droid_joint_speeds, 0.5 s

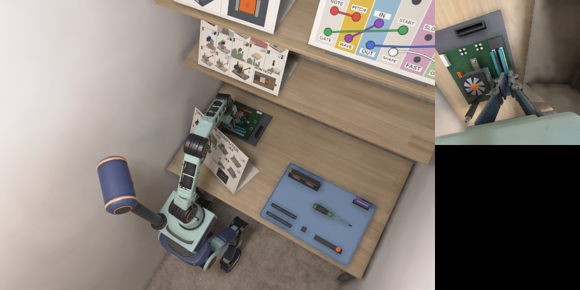R joints 3 36 17 85 -11 60 106, 577 79 83, 0 0 -100, -100 0 0, 6. Torso joints 261. Base. Camera -65 -619 1800, 26 37 -89, 52 -83 -19

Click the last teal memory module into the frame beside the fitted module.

[0.00, 0.03, 0.00, 0.00, 0.01, -0.02, -0.01, 1.00, 0.000, 0.000, 0.000, 0.000]
